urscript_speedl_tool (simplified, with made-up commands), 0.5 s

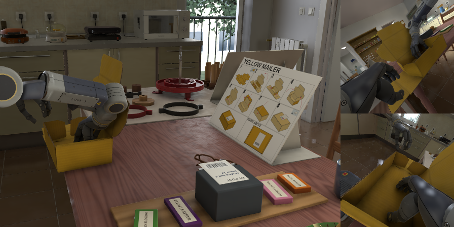R -272 450 1041, -24 97 -10, -49 -3 87, 73, tips 15 3 124, 21 90 126, 4 91 126, -13 91 122, -27 92 108. L -470 400 1234, 48 87 -13, -87 49 4, 35, tips 15 -25 124, 21 -73 125, 4 -76 125, -13 -75 122, -28 -77 109. Base. Camera 1219, 0 30 96, 100 -1 0

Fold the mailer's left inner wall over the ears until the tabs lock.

right: speedl(in_tool([0.000, 0.001, 0.000, 0.00, 0.00, 0.00]), a=5)
right: rq_move(61)
right: set_thumb([0.000, 0.000, 0.000])
right: set_index([0.000, 0.000, 0.000])
right: set_middle([0.000, 0.000, 0.000])
right: set_ring([0.003, 0.000, 0.002])
right: set_little([0.000, 0.000, 0.000])
left: speedl(in_tool([-0.041, 0.031, 0.028, 0.33, -0.02, 0.27]), a=5)
left: rq_move(157)
left: set_thumb([0.000, 0.001, 0.001])
left: set_index([0.000, 0.004, 0.000])
left: set_middle([0.000, 0.007, 0.000])
left: set_ring([0.000, 0.004, 0.000])
left: set_little([0.000, 0.000, 0.000])
set_base([0.000, 0.000, 0.000])
